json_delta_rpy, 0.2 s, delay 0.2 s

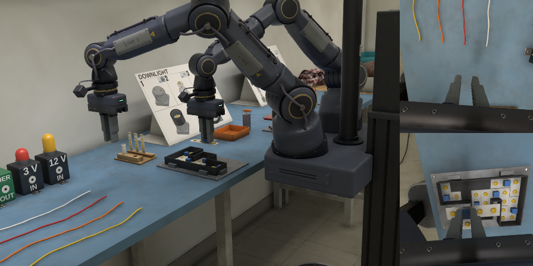R 319 253 104, 0 -1 -100, 100 1 0, 13. L 436 529 162, -1 0 -100, 100 -1 -1, 18. Base. Camera -488 1276 486, 61 -75 -27, -78 -62 -6

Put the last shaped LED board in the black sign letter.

{"right": {"position": {"x": 0.1, "y": 3.9, "z": -17.8}, "grip": 0.06}}
